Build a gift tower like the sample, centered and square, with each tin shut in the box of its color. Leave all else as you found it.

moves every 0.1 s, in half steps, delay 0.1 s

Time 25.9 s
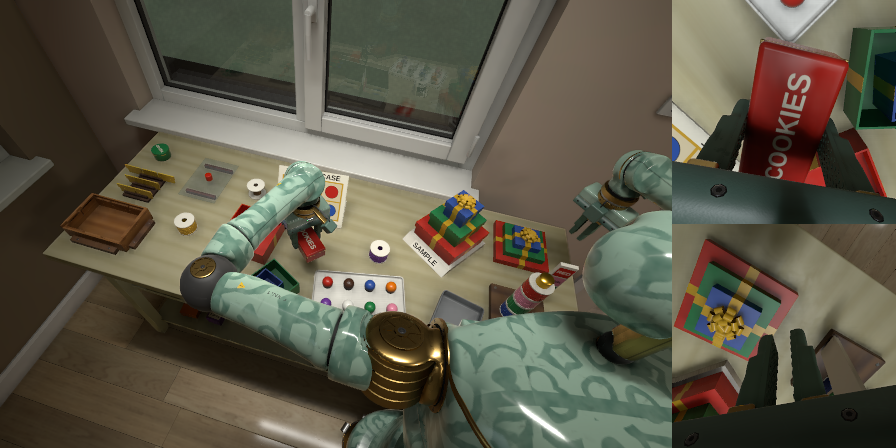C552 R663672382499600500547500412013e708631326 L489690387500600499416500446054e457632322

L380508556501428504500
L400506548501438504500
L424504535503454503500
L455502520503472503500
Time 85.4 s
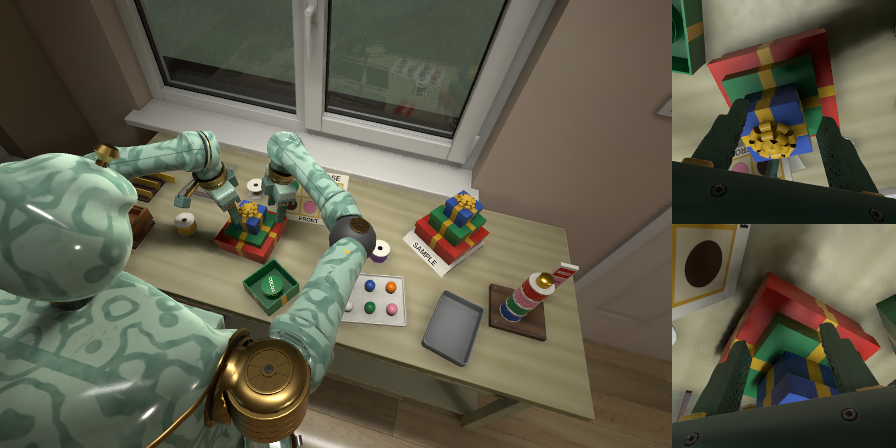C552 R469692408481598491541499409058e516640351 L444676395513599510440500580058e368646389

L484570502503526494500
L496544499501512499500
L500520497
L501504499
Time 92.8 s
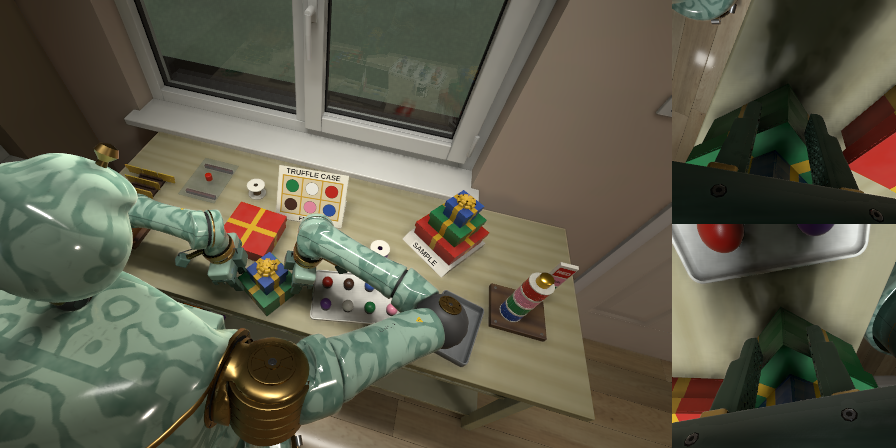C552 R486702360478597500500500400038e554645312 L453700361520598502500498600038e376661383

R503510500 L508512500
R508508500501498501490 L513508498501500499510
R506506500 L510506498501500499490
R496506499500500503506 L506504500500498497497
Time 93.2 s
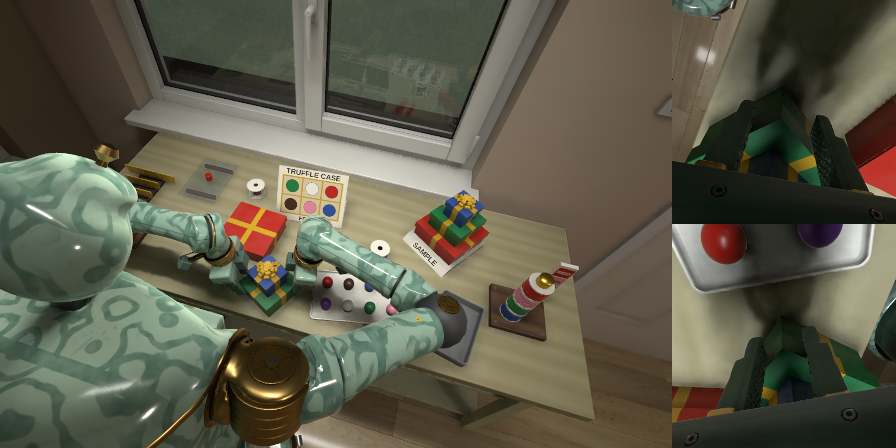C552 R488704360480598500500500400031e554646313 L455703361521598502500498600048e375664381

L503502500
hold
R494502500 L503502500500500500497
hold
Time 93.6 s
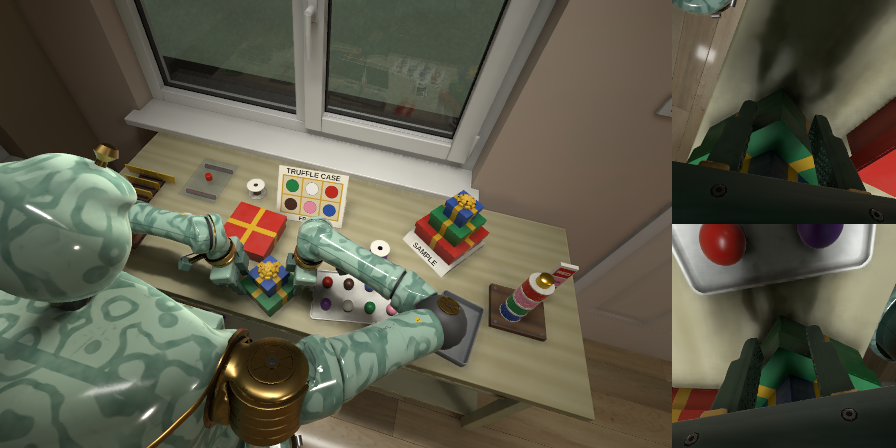C552 R488704360479598501499501400038e554646312 L455703361522598501500499600043e375665381

L501502501501498499497
hold
L501502501501498499497
hold
hold
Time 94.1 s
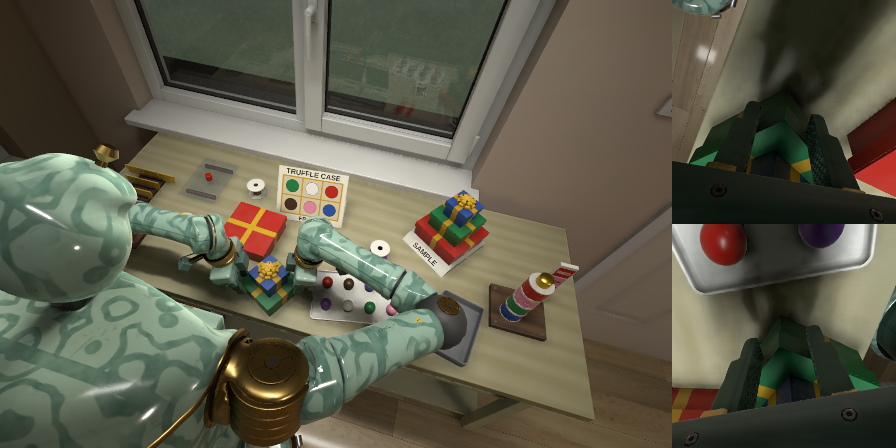C552 R488704360479598501499501400038e554646312 L455703361522598501500499600039e375665381

R497502497
R500502497499498501524 L499502501500498500523
hold
R500502500500498500500
hold
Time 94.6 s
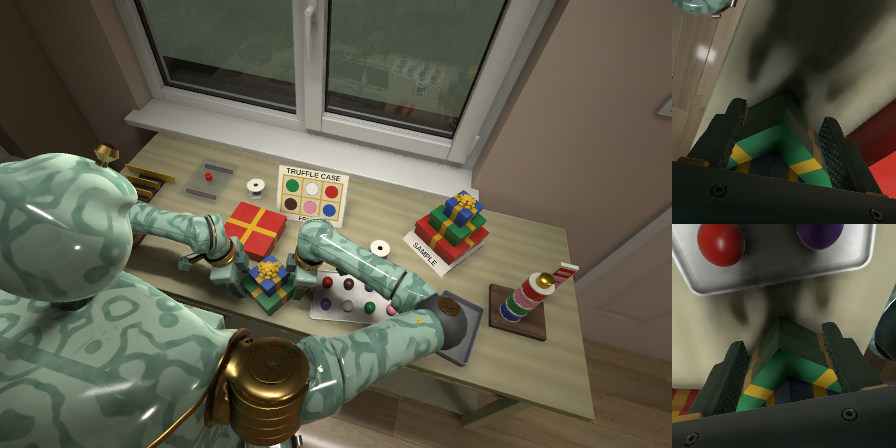C552 R488705360479598500500500400062e554646312 L455704361522598501499499600062e374665381

R500502500 L500500500501500499500
R496514501500500511500 L504514499501500490500e481532482
R492526503499498521500 L508528497501500479500
R490534502499498527500 L508536494501498473500
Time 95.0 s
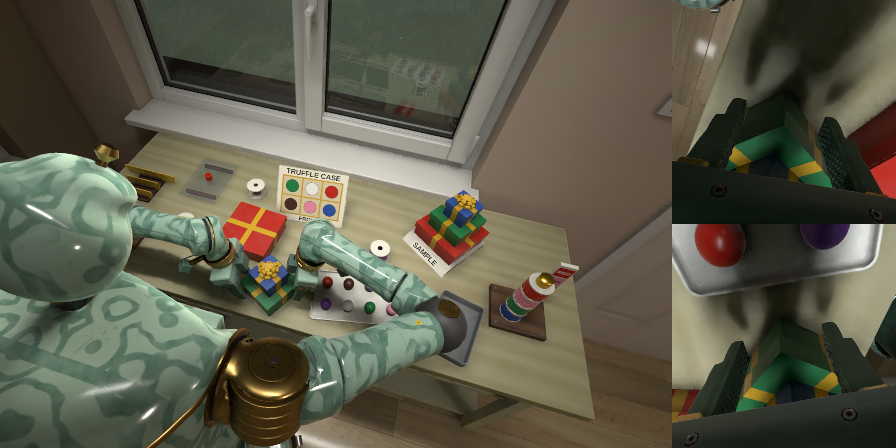C552 R487707360474597500500500400062e554647311 L455706361526597502499498600062e373667379

R490532502500498525500 L508532497500498475500
R494522500500498517500 L506520497500500483500
R497506500
hold
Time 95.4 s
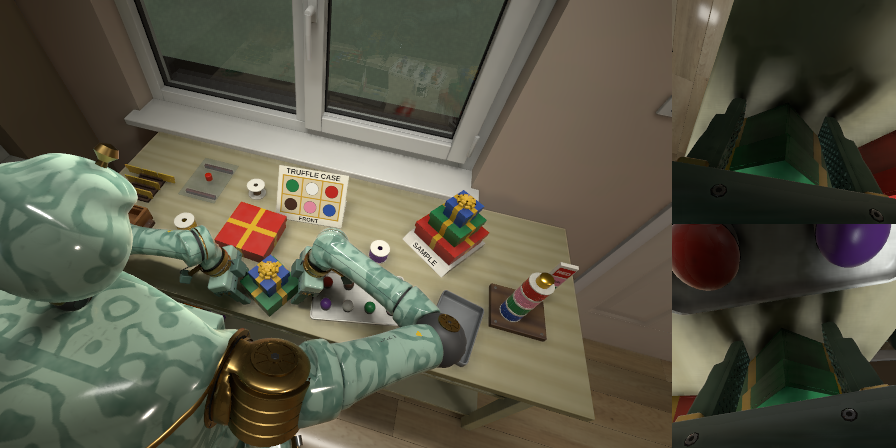C552 R486712360460592499502500400062e555652307 L457711361540592502499499600062e365677372

R499498499501500499484 L499500499500500500484
hold
R497500500500500500500 L501500499
hold
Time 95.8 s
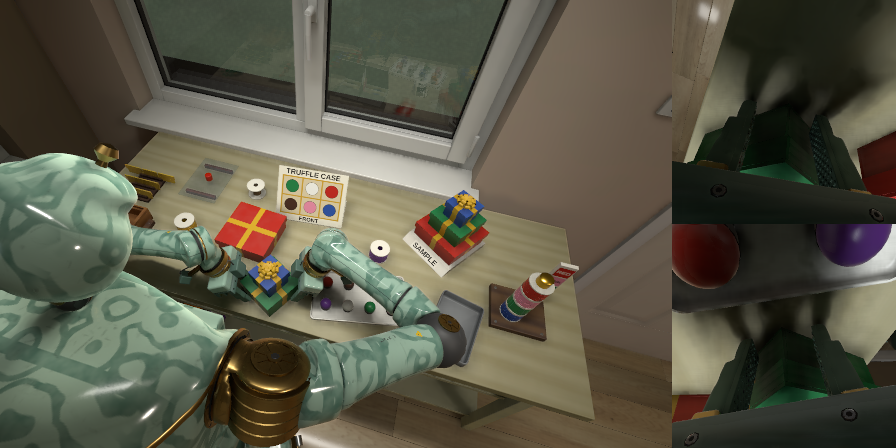C552 R486712360461592499502500400046e555652307 L456711361540592502498499600046e365677372

hold
hold
R499498499500500500497 L501500499499500499497
hold
R497498500500502500497
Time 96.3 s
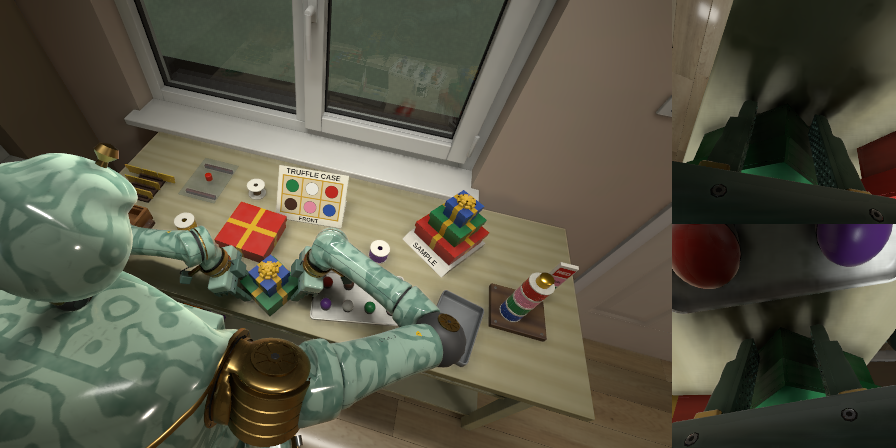C552 R486712360461592499502500400044e555652307 L457711361540592502498499600044e365677372

L501500499500500500500
R497492500 L501492499500500500497
R497478500 L501478499500500500496
R496458499 L501458499500500500508
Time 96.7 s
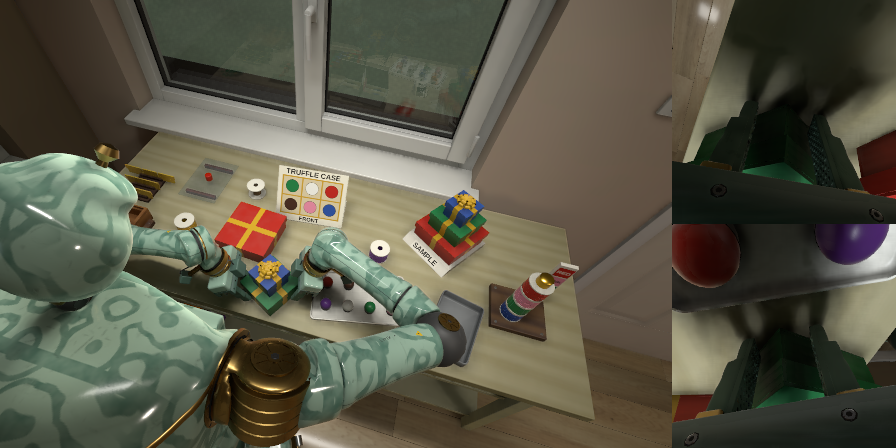C552 R486711360461592499502500400042e555652307 L456711361540592502498499600042e365677372

R496438499 L501438499500500500508
R496420501500500503500 L501420501
R494406506 L500406506
R490412518 L496412518e507444535
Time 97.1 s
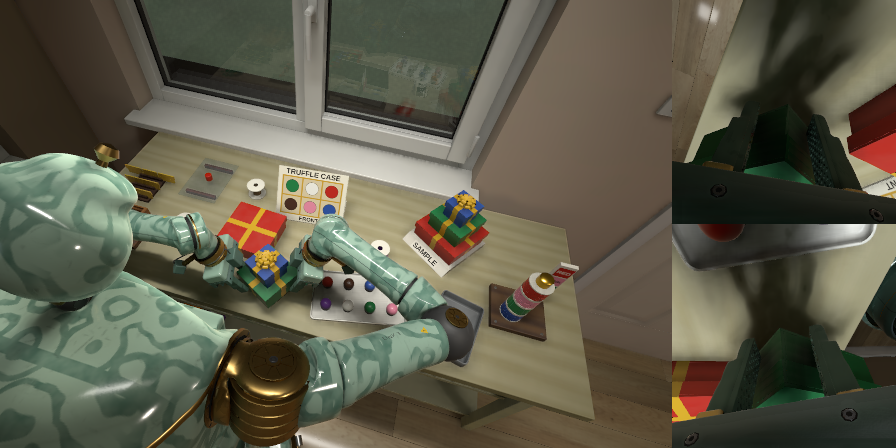C552 R486698361461592499502500400042e556646308 L456697361539592502497498600041e368670378

R482430541500498500500 L489430540499500499500e489456526
R471458567499496501497 L478458562499496499500e468474513
R463484589500492503496 L470484582500494497500
R457500607501486501508 L466500592500488497500
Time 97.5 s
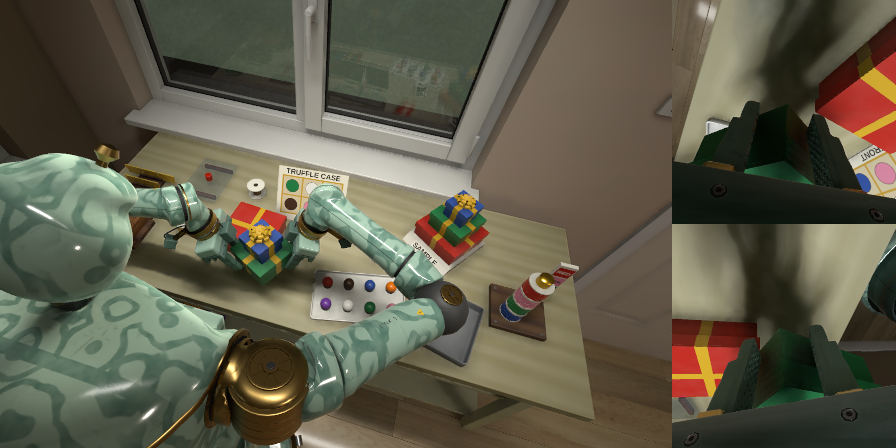C552 R482686371461592498504499400041e554640317 L453685371539592503496499600041e366660383

R455506615501480501508 L466506592500478497508
R453508619501472501500 L467508588501470499500
R452508621503464503500 L468508581501462499500
R456512605504464501500 L475514568501464499500
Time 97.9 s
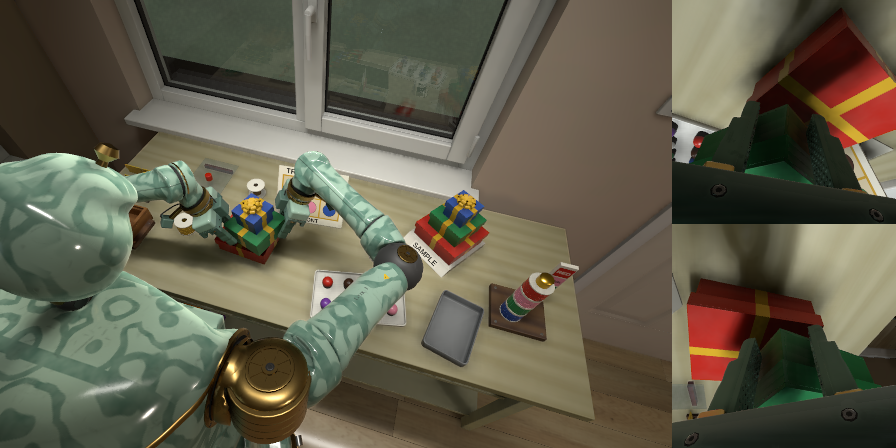C552 R474688395462592490521499402041e538642337 L445687389538592509480499598041e356660382

R464522580504470501500 L484522548501470499500
R474530550501480501500 L492528528501480499500
R485530524501490501500 L499528510501488499500e498526487
R490522507501496501500 L501522501
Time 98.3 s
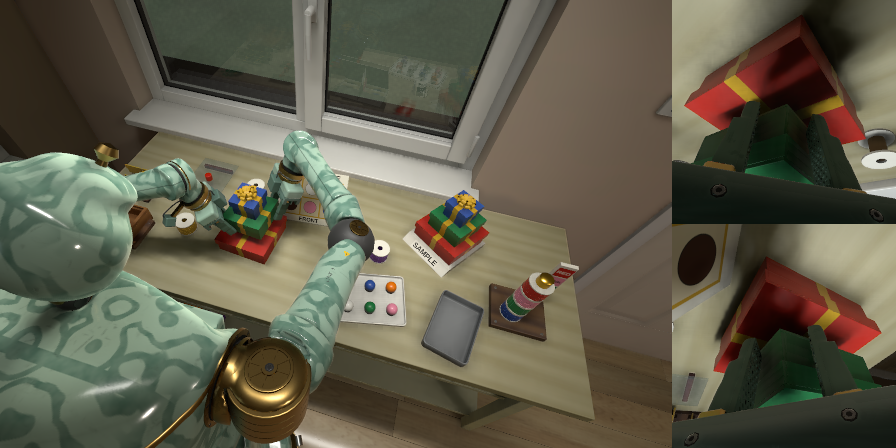C552 R469693410464592484540499408040e516642351 L441692399536592516461499592040e352661381

R494510500 L504510499
R494500500
hold
hold
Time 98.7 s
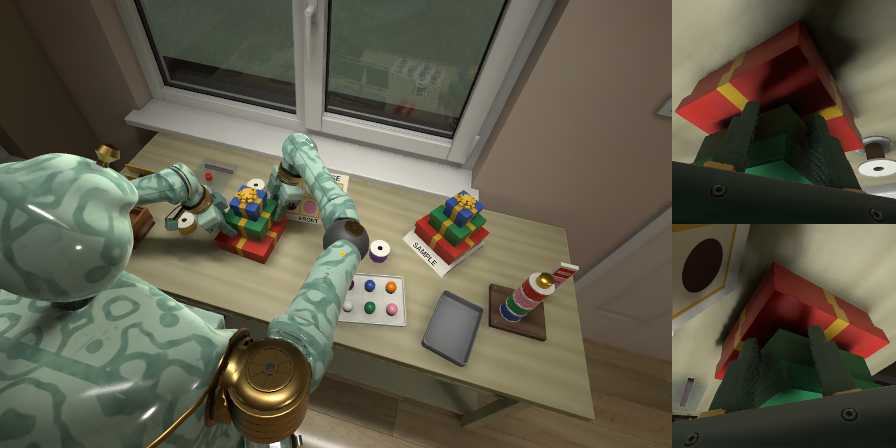C552 R468695410465592484541500409040e514643351 L441694399535592517459499591040e352664380

R489508492500500503500 L499506493500500500500
R484518487499500504500 L493514487
R484522487 L494518489500502500500
R490518493 L497516494500502500500
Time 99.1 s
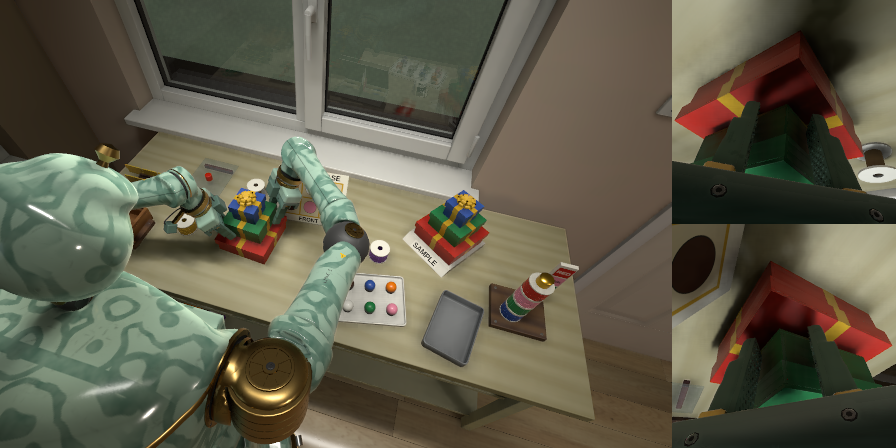C552 R467697409464592483541500409040e514645351 L440696398535592517459499591040e351664379

R493510496500502503500
hold
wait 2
R497500500 L501500499
R499500501500500503528 L500500497501500499528
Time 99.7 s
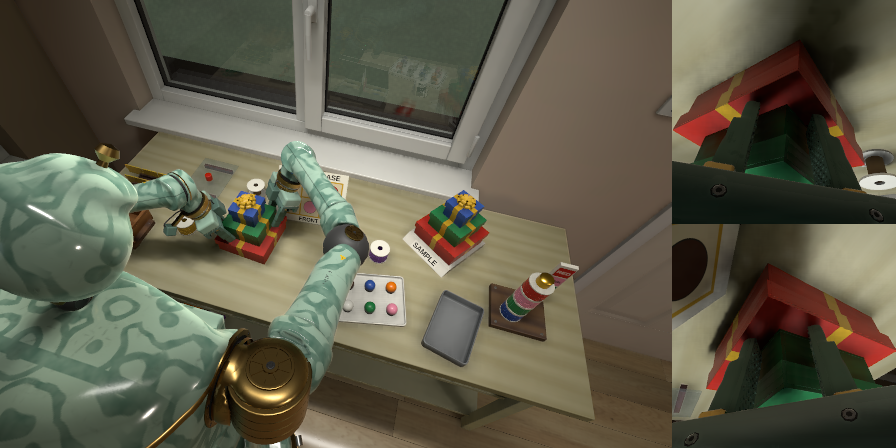C552 R467699409463592483541500409040e514646350 L440698397534592517459499591040e351665378

R500500500
hold
hold
R500494500 L499494499
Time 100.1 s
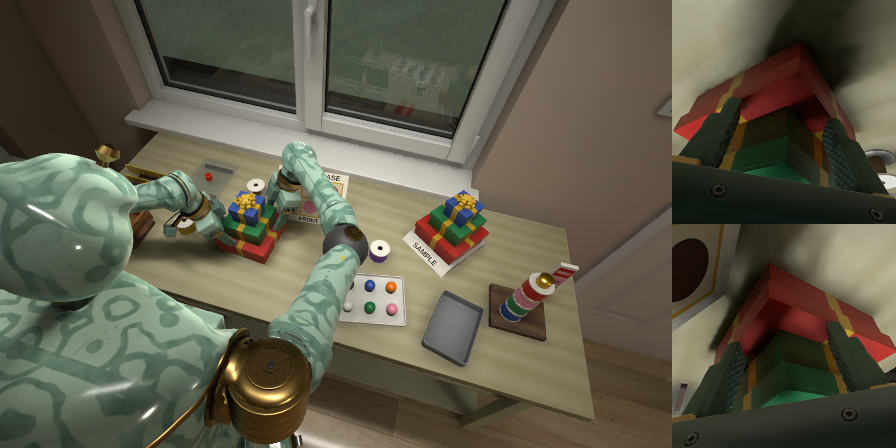C552 R467699409462591483541500409068e514647350 L440698397535592517459499591068e350666378

R499478499 L500476500
R499454499 L499454499499500501500
R499426499 L481428487493500513500
R503408497 L460410475488500524500
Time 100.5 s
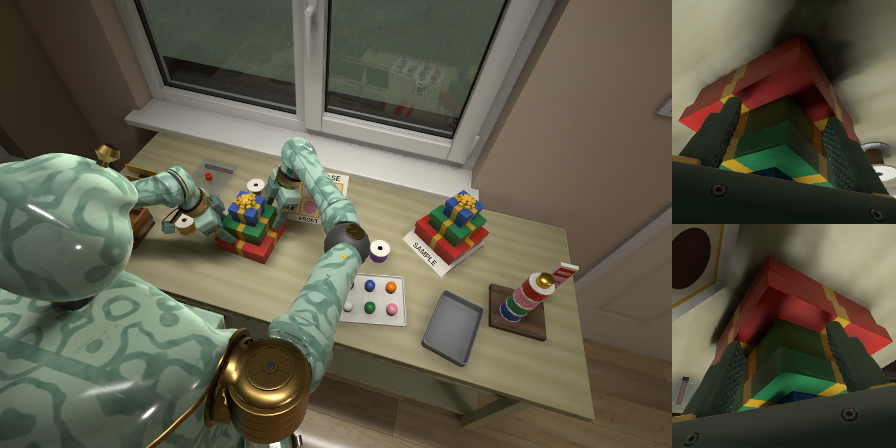C552 R467695409462591483541500409068e515645351 L440694397535592517459499591068e351663380

R527412490 L440404461483500537500
R556430480 L429410453479500544500
R583440475 L436428460481500540500
R593444474 L454450469485500530500
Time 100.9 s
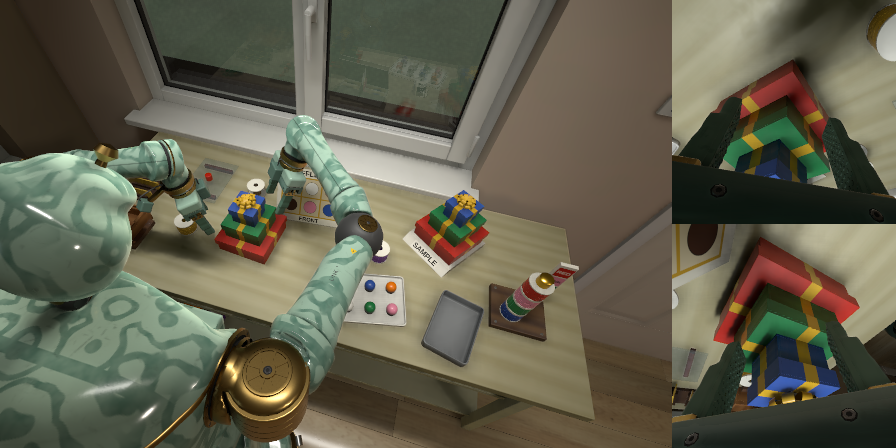C552 R472678407463591484541500409068e521636349 L429675390513599507460499591068e351640388

R578456478 L474474483
R555468484 L490490493496500507500
R525484491
R508494497
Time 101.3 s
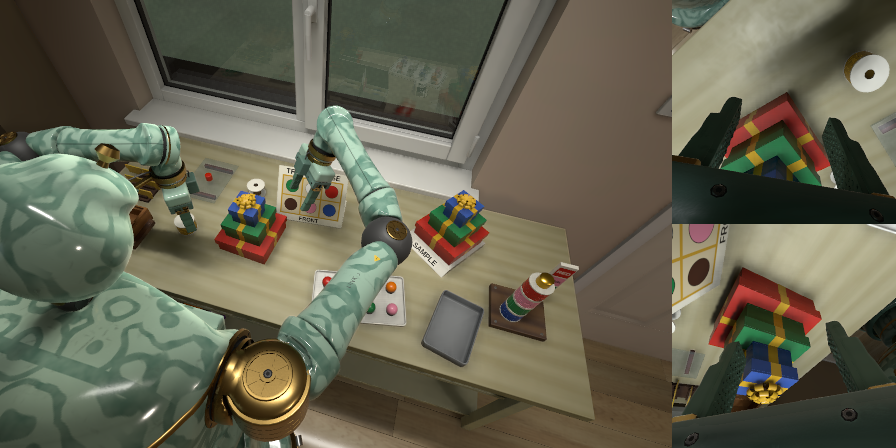C552 R488669402462591484541501409068e532631344 L423669386500600501460500592068e351629390

hold
hold
hold
hold
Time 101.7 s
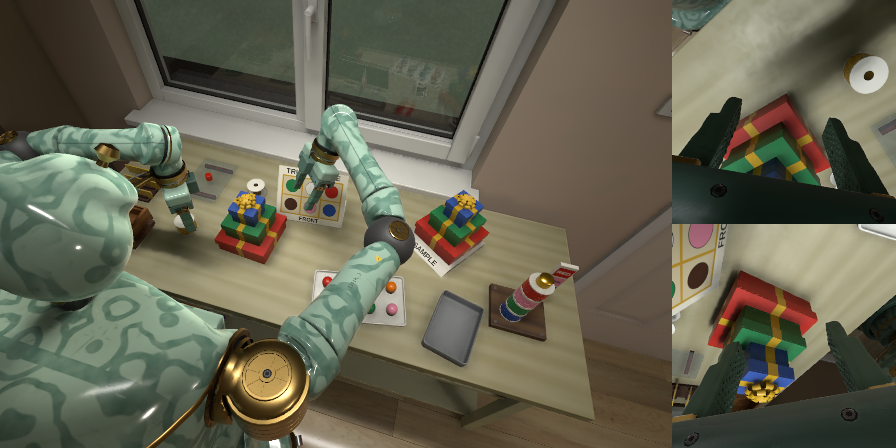C552 R489668402462591483541500409068e532630343 L423669386500600500460500592068e352628390

hold
hold
hold
hold
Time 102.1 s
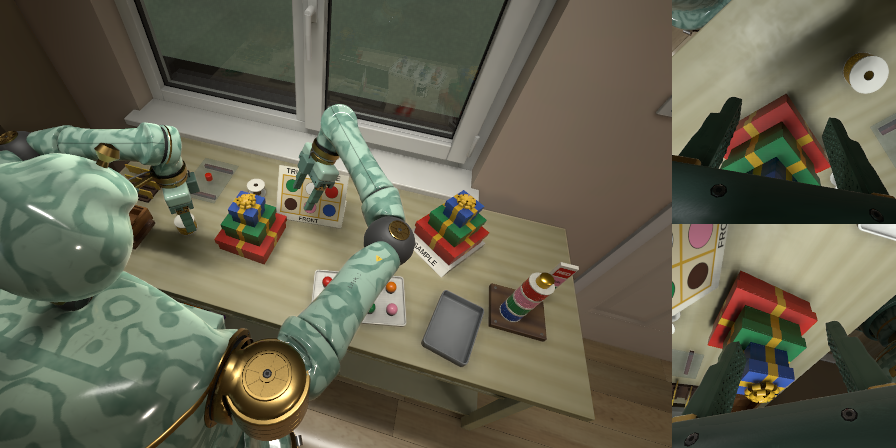C552 R489668402462591483541500409068e532630343 L423669386500600500460500592068e352628390

done
